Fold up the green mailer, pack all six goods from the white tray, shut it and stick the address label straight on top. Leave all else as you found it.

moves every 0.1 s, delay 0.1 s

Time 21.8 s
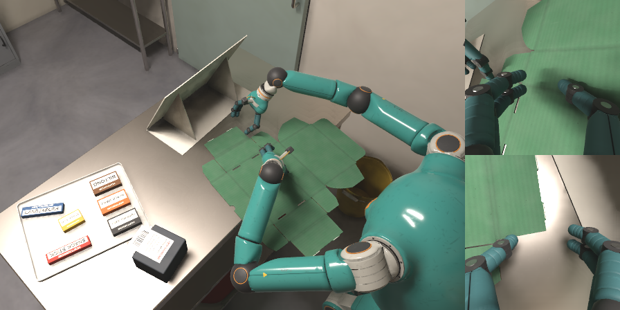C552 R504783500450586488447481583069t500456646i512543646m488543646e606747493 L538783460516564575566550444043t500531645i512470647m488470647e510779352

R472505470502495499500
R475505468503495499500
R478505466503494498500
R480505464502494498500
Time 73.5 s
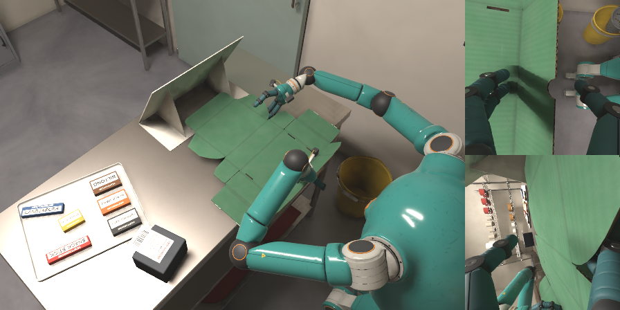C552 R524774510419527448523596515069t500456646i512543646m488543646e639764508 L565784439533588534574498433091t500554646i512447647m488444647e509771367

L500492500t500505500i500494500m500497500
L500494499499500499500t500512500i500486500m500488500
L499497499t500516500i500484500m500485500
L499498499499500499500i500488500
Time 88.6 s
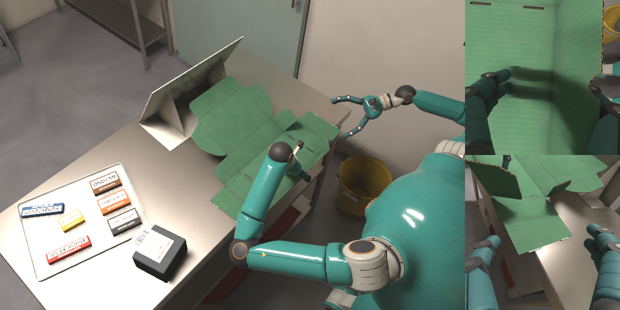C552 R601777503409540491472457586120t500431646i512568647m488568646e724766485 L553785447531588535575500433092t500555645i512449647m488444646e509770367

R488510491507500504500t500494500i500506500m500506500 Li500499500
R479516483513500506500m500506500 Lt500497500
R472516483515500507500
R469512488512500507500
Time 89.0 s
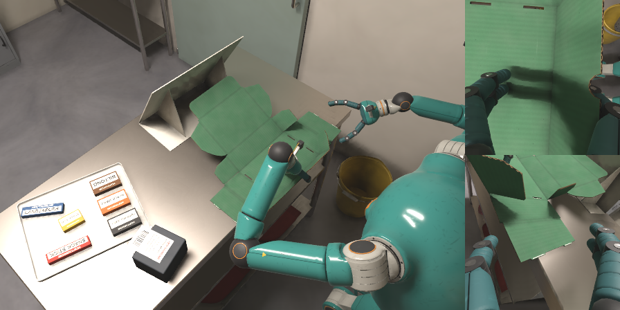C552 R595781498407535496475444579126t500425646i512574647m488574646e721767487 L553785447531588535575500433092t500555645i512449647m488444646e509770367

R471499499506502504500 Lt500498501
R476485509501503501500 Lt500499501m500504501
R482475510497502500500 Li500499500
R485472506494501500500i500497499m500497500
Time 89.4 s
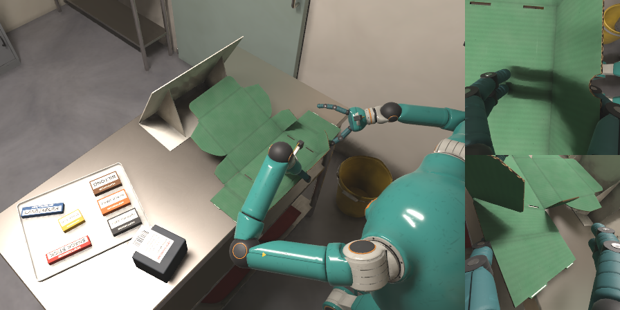C552 R584778498405531500480437575126t500423645i512574647m488574646e712771493 L553785447530588535575501434093t500556645i512449647m488442645e509770367

R481476505490500501500t500507503i500496501m500495502 Lt500497501i500500501m500507502
R478483505487499501500t500515505i500491503m500491503 Li500501500m500508502
R479492504484496500500t500522506i500487504m500486504 Lt500495500i500502500m500509502
R482500503483493499500 Lt500494501i500503500m500511503
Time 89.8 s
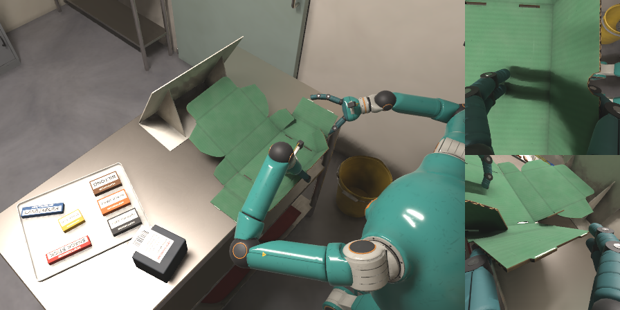C552 R576769499405530494479450584122t500429647i512568648m488568648e704768500 L553786447530589536575501434094t500555646i512448647m488440645e509770367

R483504503482492499500 Lm500511502
R483505502481493499500t500505500i500497500m500497500 Lt500496501
R483505502482493498500t500510500i500493500m500493500
R483506503482493497500
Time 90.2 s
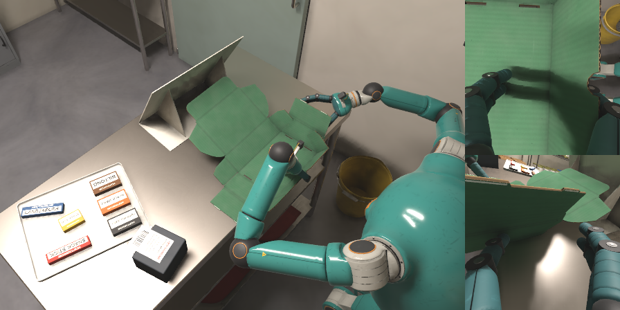C552 R569770500407528475468474591097t500444650i512558651m488558651e693775502 L553786447530589535575501434090t500553646i512451647m488440645e509770367

R484507505482495496500t500485495i500511496m500511496
R484508506482497495500t500478493m500514496 Lt500498500m500510502
R485507506481497494500t500475492 Lt500499500i500499500m500509502
R485507506482497494500t500481493
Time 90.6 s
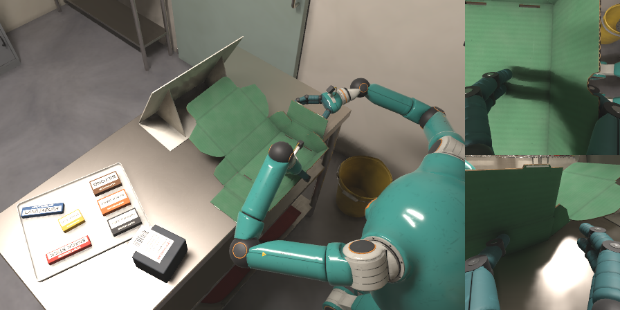C552 R563773501412525460459501591113t500435646i512565648m488564648e682780504 L553786447530589535575501434090t500553645i512451647m488441645e509770367

R485507506482496494500 Lt500500501i500498499m500508502
R485506506483495493500 Lm500507502
R485505505485493492500t500499500 Lt500501500
R486504504487490492500t500503501 Li500498500
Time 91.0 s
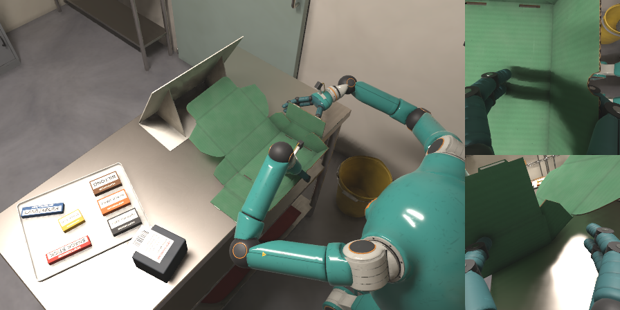C552 R557775503418521447453528584126t500419640i512568647m488567647e670781505 L553786447530589535575501434093t500555646i512449646m488441645e509770367

R486502504487489492500t500505503 Lm500507502
R486501503488488492500t500507503
R487501501490488493500t500507503 L500510502496497495500t500497500i500501500m500508502
R488501500492487494500t500508503 L500508505494492492500t500495501i500502500m500509502
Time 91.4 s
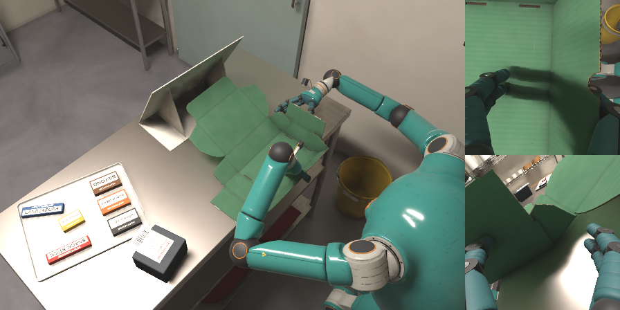C552 R552775504431518430444548567126t500424643i512568647m488568647e653778506 L553786448530589536576501435094t500556645i512448647m488441645e509770367

R489501499495486496500t500507503 L500507507492488490500t500495501i500503500m500510502
R490500497497485497500t500506503 L501507507491485488500t500495501
R491500496497485497500t500505502 L501507507490484488500t500498500
R493499495497486498500t500505501i500496500m500496500 L501507507489484488500
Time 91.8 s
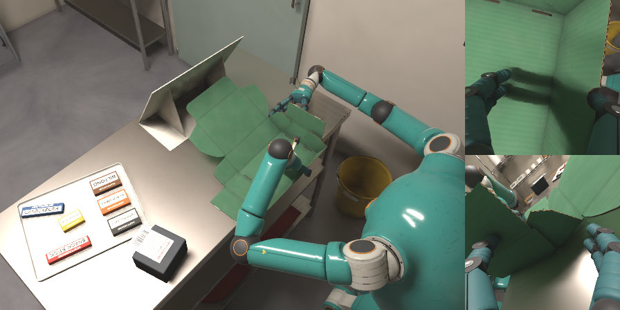C552 R549775503449515415434556550120t500431646i512568647m488568647e633770505 L553784451532588536586489450087t500551646i512450647m488443644e510770371

R497498492499489501500i500497501m500497501 L501508507489483487500t500501500m500506502
R501497488502493503500t500513502i500488502m500488502 L501508507490483488500i500499500
R508496485503497506500t500509502i500491502m500492502 L501509505492486490500t500501500
R514495484504500508500t500510502i500490502m500491502 L502510502493490491500
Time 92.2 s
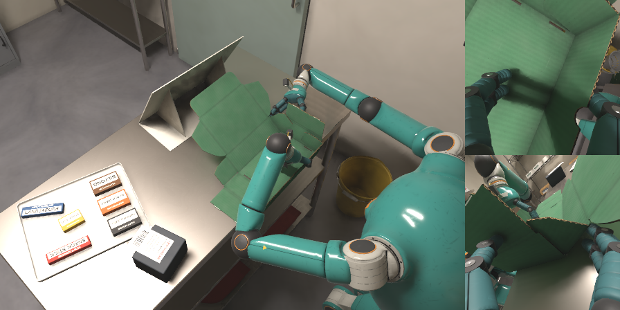C552 R549773499462514409426554539107t500439647i512564647m488561648e629769503 L553782455533588535593477472088t500552646i512450647m488445644e511769374

R517495483504502508500t500507500i500491501m500493500 L502510501494492492500
R516494483503503507500t500507500i500492501m500492501 L502511501495493492500m500503503
R510496489502501505500t500507499i500492500m500489500 L501511501496495493500
Rt500508499i500492500m500486501 Lt500499500
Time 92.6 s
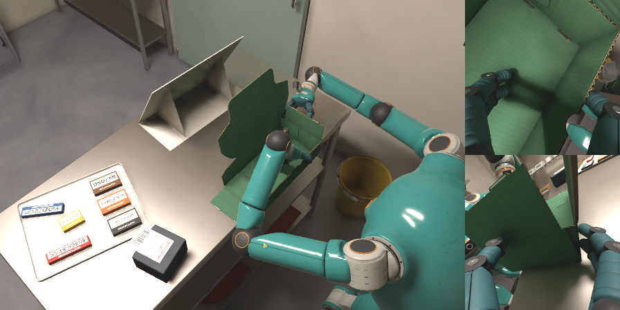C552 R556771492457515411422544545093t500448648i512555649m488561647e643777505 L553782455533588535594472482089t500554645i512450647m488446644e511769375

Rt500508499i500492500m500483501 Lt500499500i500499500
R499500499499500500500t500508499i500492499m500483500 Lm500502502
Rt500502499i500496499m500486500
Rt500498499i500499499m500489500
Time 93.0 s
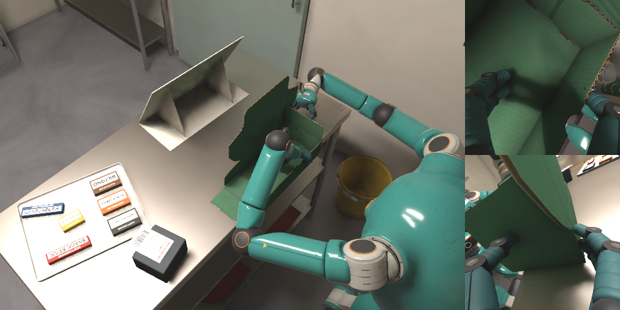C552 R556771492457515411421543544081t500455647i512548648m488558647e643777505 L553782455533588535594472482090t500556645i512449647m488447645e511769375

R499499498500501500500t500496500i500502500m500491501
R497499495503506497500t500494500i500504500m500494501e514499504
R494499491507511495500t500490500i500507500m500498501
R494500489509513496500t500488499i500509499m500502500
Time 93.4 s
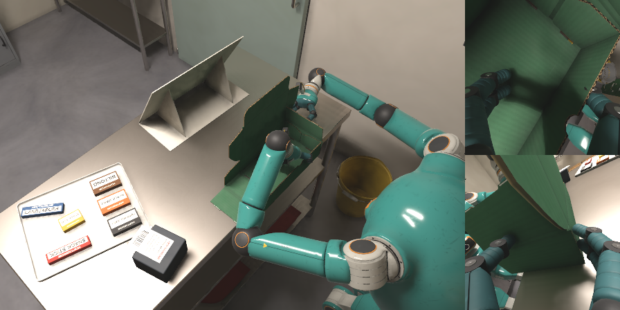C552 R555771491453519414425543550086t500451646i512551648m488557646e648776506 L553782455533588535594472482091t500556645i512449647m488447644e511769375

R493502488510514499500t500490499
R494504489511515501500t500493499m500501500
R496506492512514502500
R499508495515510502500
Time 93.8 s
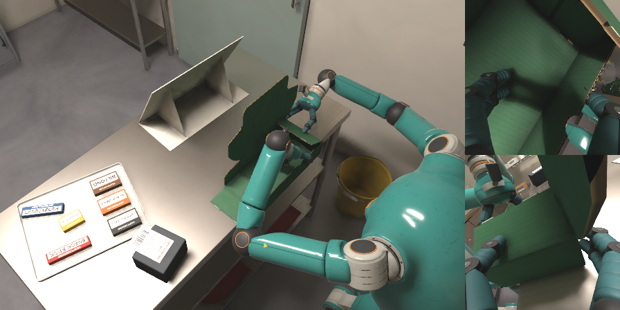C552 R553771487437531428437535570104t500438645i512558647m488560646e659777507 L553782455533588535594472483091t500556645i512449647m488447644e511769375

R500509497516507501500t500497500i500503500m500501501
R500507501513508499500i500504500m500501501
R501505505510512496500i500503500
R501504508508515494500
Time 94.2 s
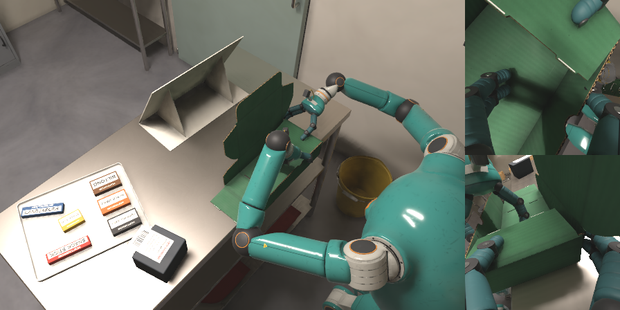C552 R553773486430543443447521582110t500435645i512561647m488563647e665772509 L553782455533588535594472482091t500556645i512449647m488447644e511769375

R501503509508515494500t500501501m500499500
R500502509508515495500t500504502
R499502508507514495500t500511502i500496500m500497500
R500502505505511494500t500518502i500489500m500489500
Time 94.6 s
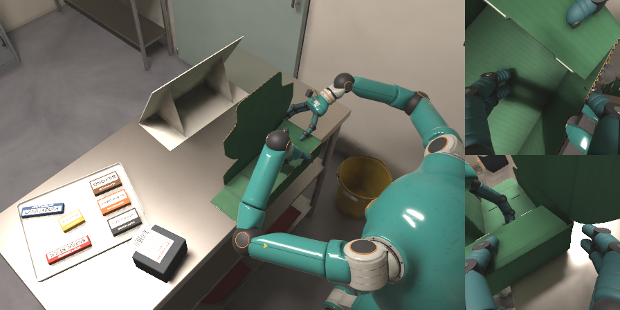C552 R554773489424553463467517593115t500430644i512561647m488562647e670764512 L553782455533588535594472482091t500556645i512449647m488447644e511769375

R501502502504508494500i500489500m500489500e502484504
R502502501503507494500i500496500m500490500
R502502501502506494500t500511501i500496500m500496500
R502502501502506493500m500497500
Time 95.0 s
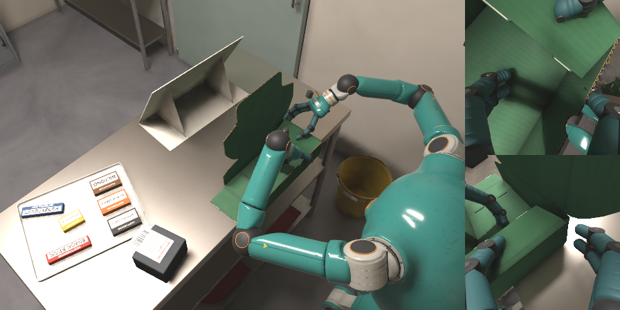C552 R555773489426561474479516596094t500440645i512552647m488551647e670759513 L553782455533588535594472482091t500556645i512449647m488447644e511769375

R502502501502506493500t500501501m500498500
R502502500502505493500t500513502i500489500m500488500
R502502499502505493500t500525500i500480499m500481499
R502502498502506494500t500530498i500479498m500480498
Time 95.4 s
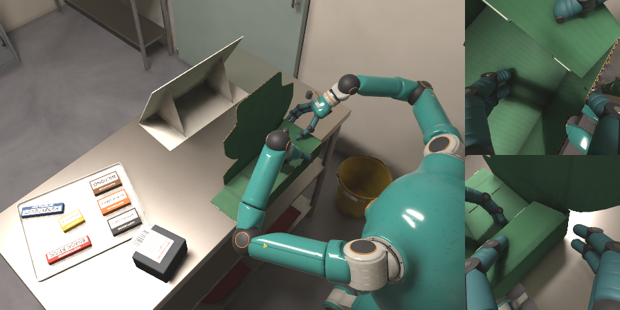C552 R557773488430569480487516598082t500446646i512545647m488544647e667755514 L553782455533588535594472482091t500556645i512449647m488447644e511769375

R502502499502506494500t500523498i500484498m500484498
R503502500501507493500t500526494i500482496m500481496
R504501499501508492500t500499500i500507501m500508501
R504501497500509491500i500509502m500512502
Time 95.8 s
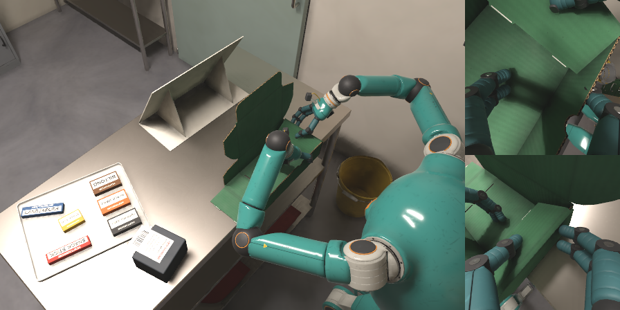C552 R558773486435575487499515599039t500469644i512528645m488522644e664752514 L553782455533588535594472482091t500556645i512449647m488447644e511769375

R504501495500509491500t500491501i500512502
R505502494500509492500t500493501i500505501
R504501494500508492500i500501500
R504501494500509492500i500499500
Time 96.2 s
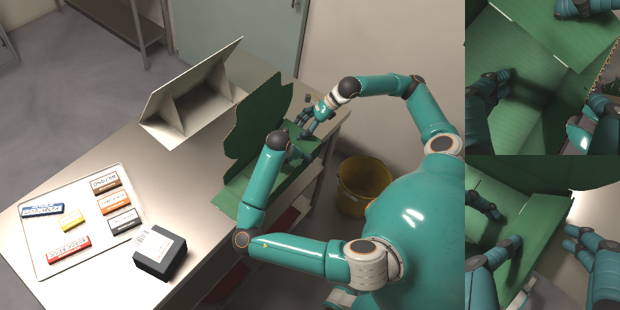C552 R561773484444582495514515598060t500460646i512539647m488536647e658749514 L553782455533588535594472482091t500556645i512449647m488447644e511769375

R503500494500509492500t500503500i500496500m500496500
R504501493500510491500t500505500i500495500m500495500
R504501493500512490500i500495500m500495500
R504501493500514490500t500505500i500494500m500496500
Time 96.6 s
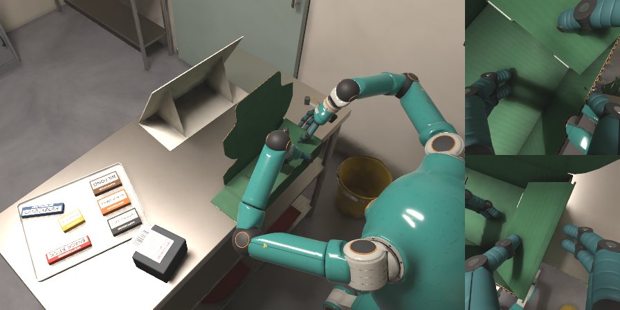C552 R563773481454589503530512595055t500462646i512535647m488533647e650747514 L553782455533588535594472482091t500556645i512449647m488447644e511769375

R503501493500516490500t500503499i500498499
R503502493500516489500t500505499i500496499m500496499
R503502493501515489500t500507499i500495499m500495499e475489494
R502503494501514490500e479485494
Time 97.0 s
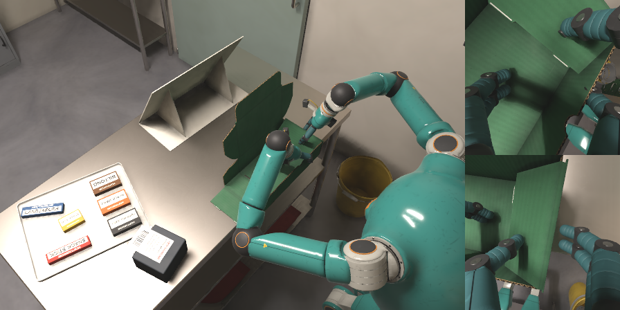C552 R565773478470595512552506585047t500466645i512531646m488530646e639743512 L553782455533588535594472482091t500556645i512449647m488447644e511769375

R502505496500513491500m500496500e484484495
R502508498498508493500t500505500i500497500m500496500e490489496
R501510499497503495500i500497500m500496500e497496499
R500511500497501496500t500504500e498500499
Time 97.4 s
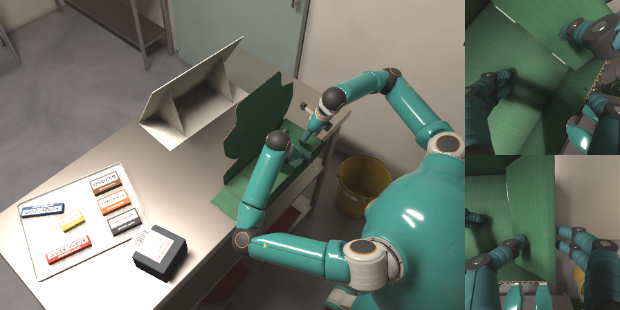C552 R566775476483598515566500575037t500471645i512526646m488525646e634738510 L553782455533588535594472482091t500556645i512449647m488447644e511769375

R500512501498500497500
R500512501498500498500t500504500i500496500m500497500
R500511502
R500510502500500500500t500504500i500496500m500497500
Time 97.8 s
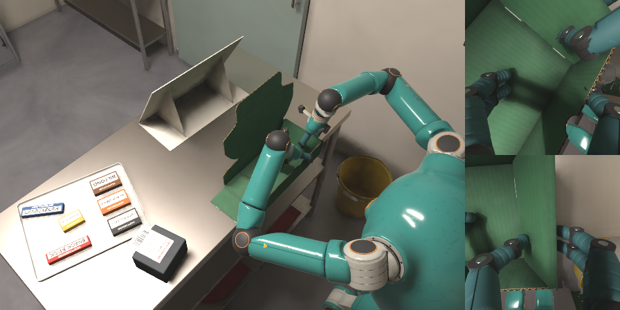C552 R567779476487598512567500575031t500475645i512523646m488522646e634740510 L553782455533588535594472482091t500556645i512449647m488447644e511769375

R500510502t500504499i500497499m500497499
R500510502500500500500i500497499m500496499
R500510502i500498500m500497500
R499507502500500500500t500501500m500499500
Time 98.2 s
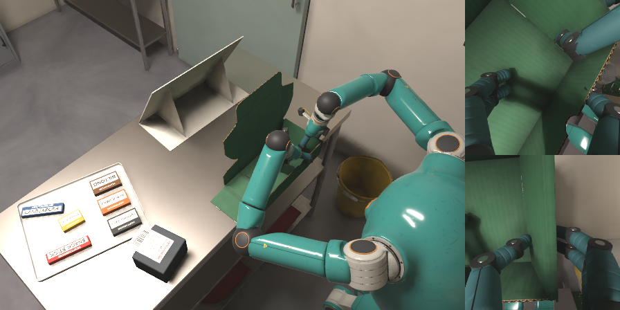C552 R567783476487598512567499574025t500477644i512520645m488519645e635742510 L553782455533588535594472482091t500556645i512449647m488447644e511769375

Rt500500501i500501501m500500501
R499502501t500499501
Rt500499501i500502500m500501500
hold
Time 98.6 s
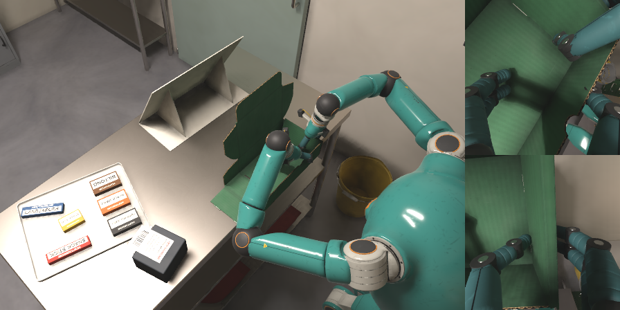C552 R567784476488598512567499574026t500476645i512520646m488520646e635742510 L553782455533588535594472482091t500556645i512449647m488447644e511769375

Rt500502500i500499500m500499500
R501502503t500511497i500492498m500492498
R502503504t500512496m500491497
R502503505t500513496i500491497m500490497
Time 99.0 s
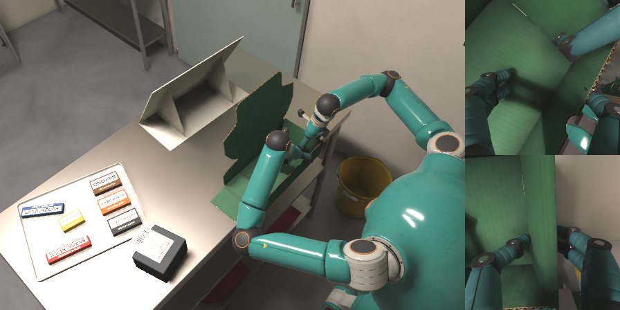C552 R567784477487598512567499574021t500478645i512517645m488517646e636742511 L553782455533588535594472482091t500556645i512449647m488447644e511769375

R502502505t500512496i500493498m500492498
Rt500512496i500494498
R500501503t500513496i500495499m500494499
Rt500514495i500494499m500493498
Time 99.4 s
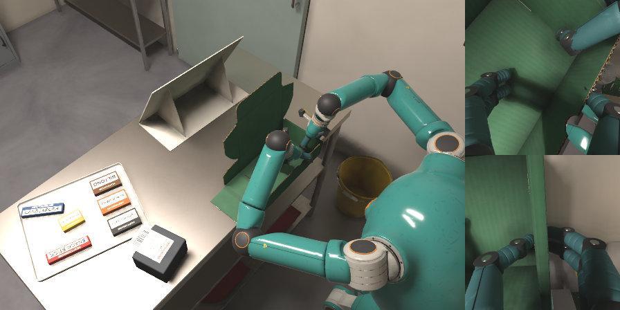C552 R568785477487598512567499574012t500482644i512512644m488512644e637742511 L553782455533588535594472482091t500556645i512449647m488447644e511769375

R500501502t500515495m500492498
Rt500516494i500492498m500491498
Rt500516493i500491497m500490497
Rt500515493i500490496m500489496
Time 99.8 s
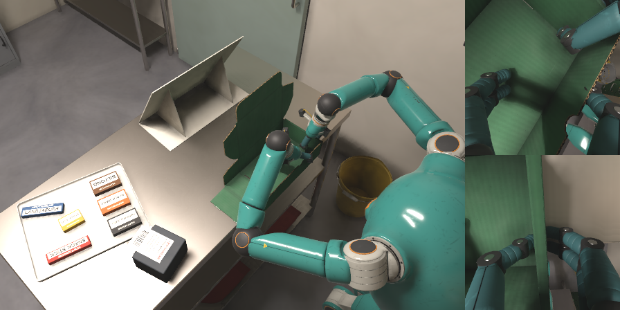C552 R568785478488598512567499574005t500487643i512509644m488510644e637742511 L553782455533588535594472482091t500556645i512449647m488447644e511769375

Rt500515493i500490496m500488495
Rm500488496
L502510501498499495500
L505503505501502494500i500499500m500501502
L509496510504506493500t500498500i500498500m500500502
Rt500516492i500488495m500487494 L511495514508509492500i500497500m500500502
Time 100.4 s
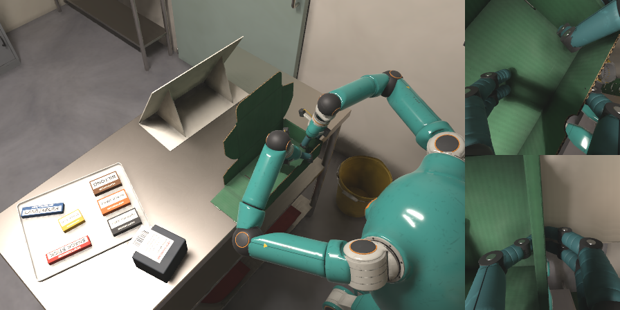C552 R568785478488598512567499574004t500488643i512509644m488509645e637742511 L554781456535587536593470479090t500555645i512449647m488447645e512770376

Rt500519490i500486494m500485493 L509497514512512493500m500499501
Rt500518491i500488495m500486494 L508500512513513494500t500501500
Rt500515493i500490496m500488495 L508501512513513495500
L509501513513513495500
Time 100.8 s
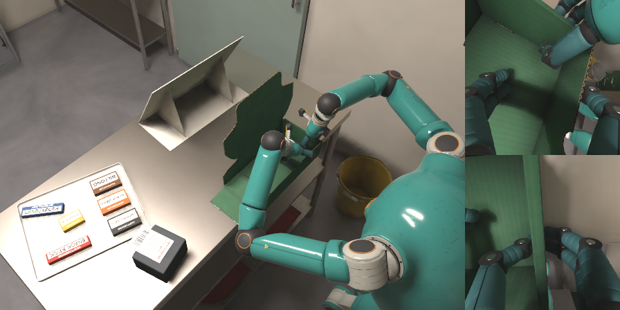C552 R568785478488598512567499574004t500488643i512508644m488509645e637742511 L559780462550576541585468458091t500554645i512446647m488446647e514775377

L508501513513513496500
L508501512512512497500
L508502512509510497500
L509502511505505498500
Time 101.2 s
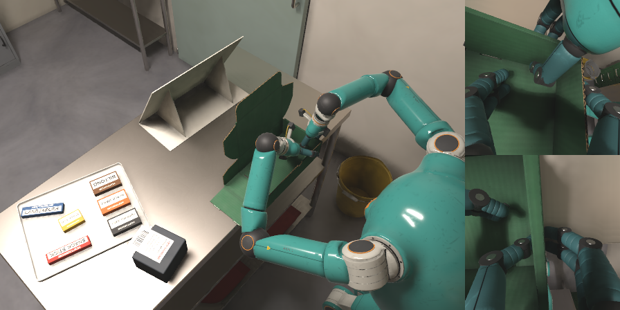C552 R568785478487598512567499574004t500488643i512509644m488509645e637742511 L563780468562565543573473437092t500555645i512446647m488446647e518780379

L508502510
Rt500517492i500489496m500487495 L506505507
Rt500519490i500486494m500485493 L504508504500500500500
Rt500521489i500484493m500482492 L502511502
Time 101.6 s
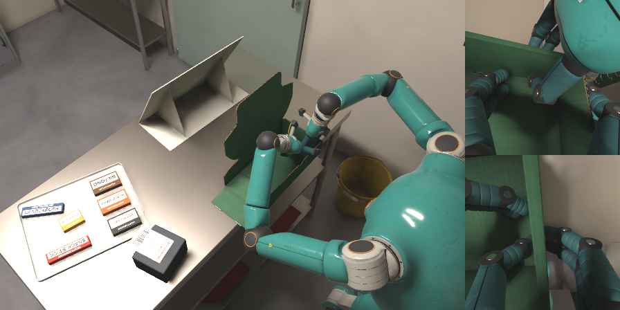C552 R568785478488598513567499574004t500488643i512509645m488510645e637742511 L565781471564563544571474434092t500556645i512446646m488446647e520781381

Rt500522488i500483491m500480490 L502514502t500499501
Rt500521488 L502513501t500498501
hold
L502512501m500498500
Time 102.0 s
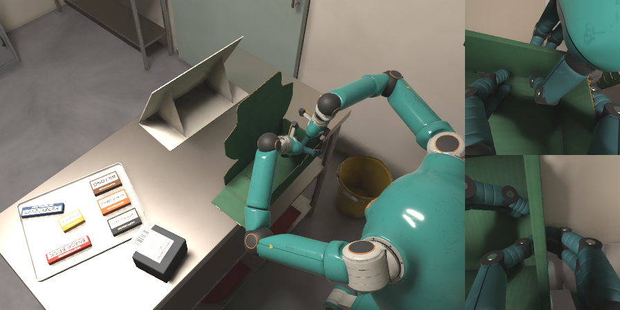C552 R568785478488598513567499574003t500489643i512509644m488509645e637742511 L565782471563563546572477434091t500556646i512447646m488448646e520781380

Li500498500
Rt500516492i500487494m500485493 Lt500498500m500497500
R499500499t500506497i500495498m500495498
R499500499499498500500t500499500i500501500m500501500 Lt500497500i500497501m500496501
R499499500t500498500i500502500m500502500
R500497500499498501500t500499500i500499500m500499500
